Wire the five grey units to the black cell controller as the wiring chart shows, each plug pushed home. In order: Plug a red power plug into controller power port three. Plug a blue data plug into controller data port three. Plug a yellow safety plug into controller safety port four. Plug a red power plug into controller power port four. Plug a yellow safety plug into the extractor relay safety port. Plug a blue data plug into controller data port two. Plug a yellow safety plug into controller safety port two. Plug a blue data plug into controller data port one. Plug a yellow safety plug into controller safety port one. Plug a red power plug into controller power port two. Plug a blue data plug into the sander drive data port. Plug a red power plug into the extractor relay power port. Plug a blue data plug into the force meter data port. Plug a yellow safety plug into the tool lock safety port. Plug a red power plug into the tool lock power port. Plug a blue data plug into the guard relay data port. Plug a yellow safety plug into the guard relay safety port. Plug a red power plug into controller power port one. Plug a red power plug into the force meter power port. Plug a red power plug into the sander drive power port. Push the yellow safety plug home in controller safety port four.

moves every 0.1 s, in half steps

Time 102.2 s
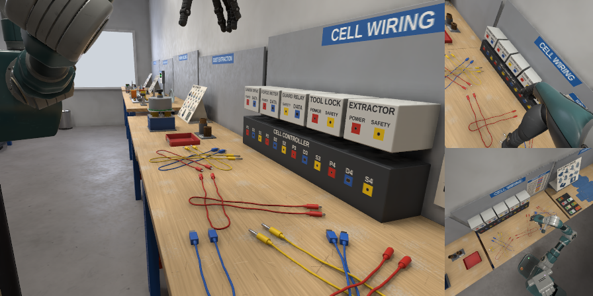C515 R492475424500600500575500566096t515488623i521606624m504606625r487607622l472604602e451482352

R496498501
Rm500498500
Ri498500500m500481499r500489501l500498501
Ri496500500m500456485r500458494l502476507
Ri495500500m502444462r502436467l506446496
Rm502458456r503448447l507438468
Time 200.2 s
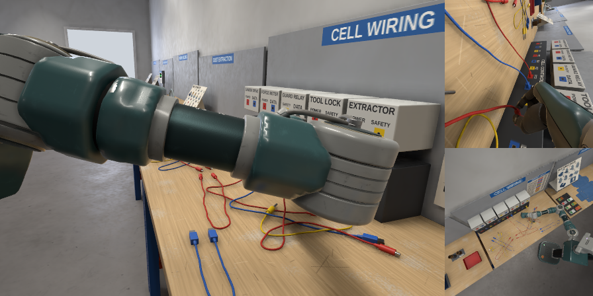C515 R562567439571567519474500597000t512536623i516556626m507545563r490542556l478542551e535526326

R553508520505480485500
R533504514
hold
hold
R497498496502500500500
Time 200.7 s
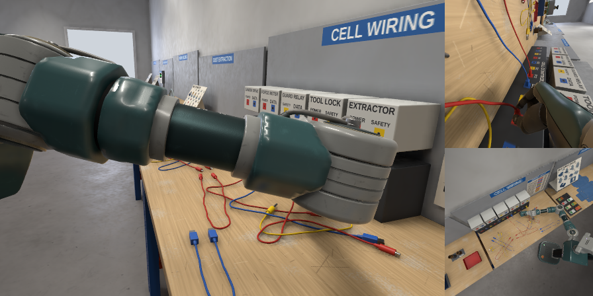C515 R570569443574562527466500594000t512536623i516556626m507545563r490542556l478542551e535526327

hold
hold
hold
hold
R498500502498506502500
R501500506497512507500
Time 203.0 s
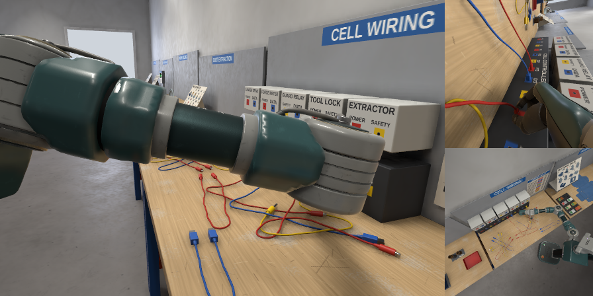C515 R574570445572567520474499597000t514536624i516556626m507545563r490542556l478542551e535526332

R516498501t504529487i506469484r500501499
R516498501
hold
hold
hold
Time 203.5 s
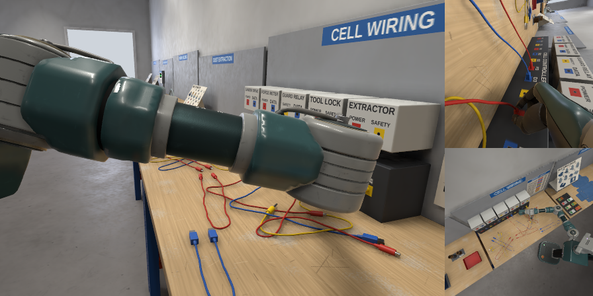C515 R576570445572567520474499597000t513536623i517556626m507545563r490543555l478542551e535526333

Re496516501
Re492532502
Re490536502
Re488538502
Re487540505
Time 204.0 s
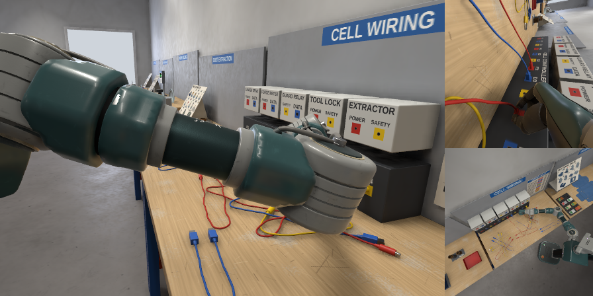C515 R576569445572567520474499597000t513536623i517556626m507545563r490543555l478542551e533533333

Re485542507
Re483544508
R508500498e480546510
Re477548515
Re475548517
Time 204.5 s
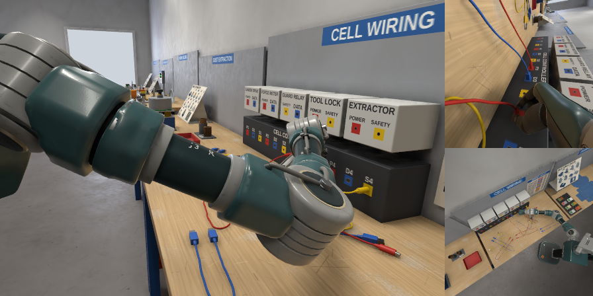C515 R576569445572567520475499597000t513536623i517556626m507545563r490543555l478542551e528545335

R508500498500500500500e471548520
Re470546522
Re467544527
Rt504528488e463544530
R504500497t501514495i502485494e470532524
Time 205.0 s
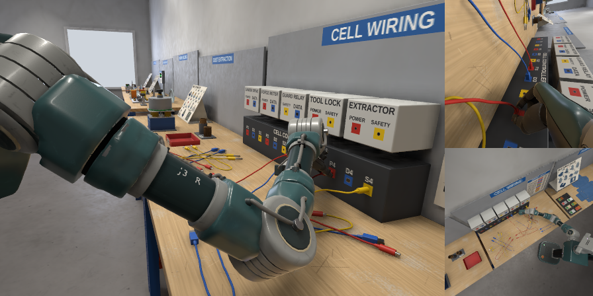C515 R576569445572567520474499597000t513536623i517556626m507545563r490543555l478542551e519558341

R498500498t500499500i500501500e484518511
R496500499
R495500497t500499500i500501500
Rt501498500i500501500
Rt501497500i500503500
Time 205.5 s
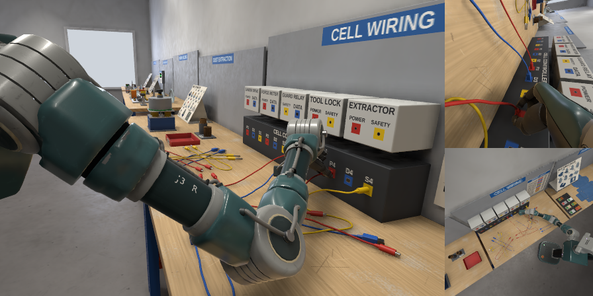C515 R576570445572567519475499597003t513533624i516558626m507545563r490543555l478542551e517561342

R487484495t501494500i499508499m500500502r500499502l500499501
R471466490t501496500i499507499m500499507r500498506l501498505
R458460484t501498501i499504500m500499505r500498504l500498504
R449468480m500497505r500499507l501498504
R467484466509496496500m499498504l500499504
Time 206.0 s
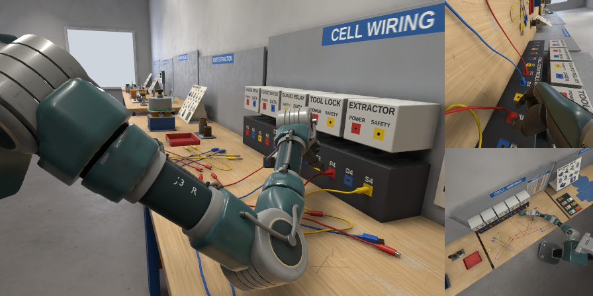C515 R567563442572566520475499597011t514529624i515565626m507543569r490541561l478539555e517561339

R495494444528492488500r500500504
R497496427535480483500r500500502
R471492426529464484500m500501501r500500502l501500502
R441494432516454487500m500501501
R419504441502450489500e530404378
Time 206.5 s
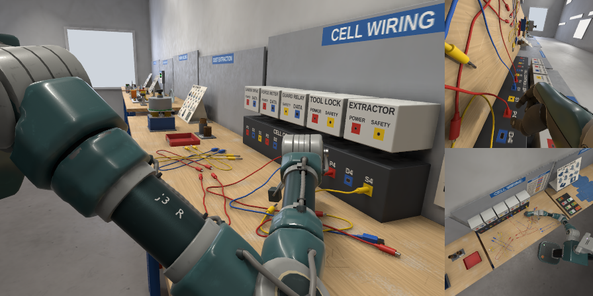C515 R560561426570550551450483585010t514529625i515565626m506542572r490541566l479539560e518558306

R408514447488448492500m500501501e524406409
R406522452481450496500m500501501e514426438
R408530451477454499500m500501501
R412536447471456500500m500501501
R436526458478468500500
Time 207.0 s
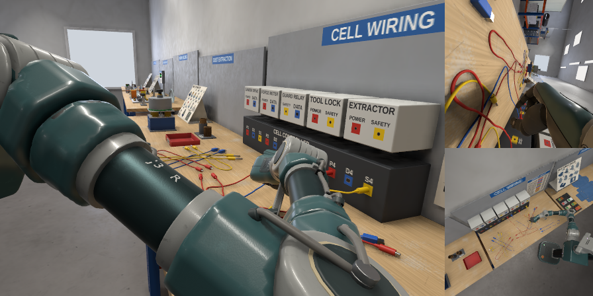C515 R534568413545559567418498557010t514529625i515565626m506543573r490541566l479539560e520540289

R472510481490486500500
R493504497496496501500
R498500500
hold
R501514504
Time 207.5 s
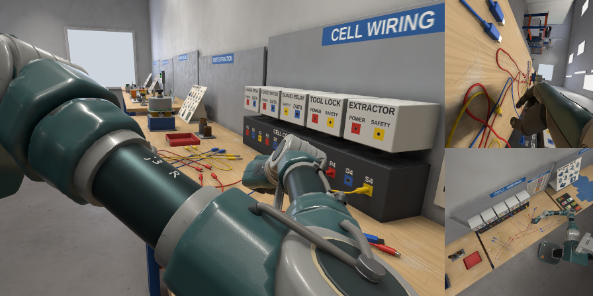C515 R531570411540562567414500551011t514529625i515565626m506544574r490541566l479539560e520539288

R504536511500498500500
R505550513
R502552510500498500500
R499546504
R498534500
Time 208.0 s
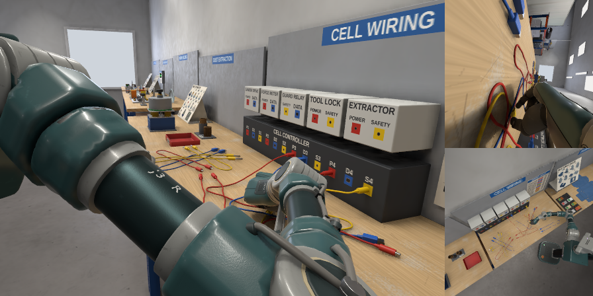C515 R532582413539562568413500550011t514529625i515565626m506544574r490541566l479539560e519546291

R498518498
R498510498500500500500t501500500
hold
Rt502500500
hold
Ri500500499
R498506498
Rt503500499
R498504498
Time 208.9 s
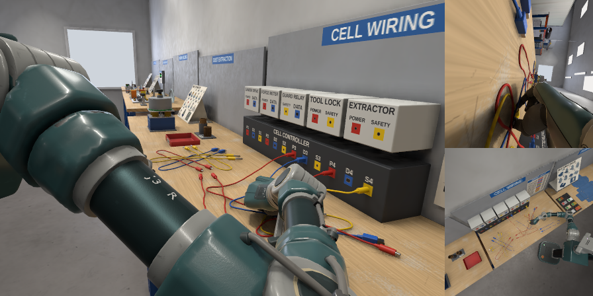C515 R532583413539561569414499550011t514529624i515566625m506544574r490541566l479539560e518548291

Rt504499500
Rt502504499i501497499r500500499l500500499
Rt502512498i502490498m500500498r500500497l500500498
Rt503522494i503480494m500500497l500500497
Rt504527489i505473489m500500497r500500497
Rt503522490i505475489m500500497r500500497l501501497
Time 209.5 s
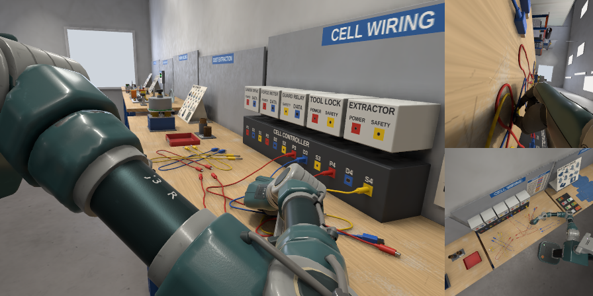C515 R532583413539561569413499550000t515538622i516561624m506544571r490541563l479539557e518548291

Rt503522490i505474488m500500497
Rt503521491m500500497r499500497l501501498
Ri505473488m500500497r499500497l500500498
Rm500500497l500500498
R504482497498502500500t503522490m500500497r500501497l500500498
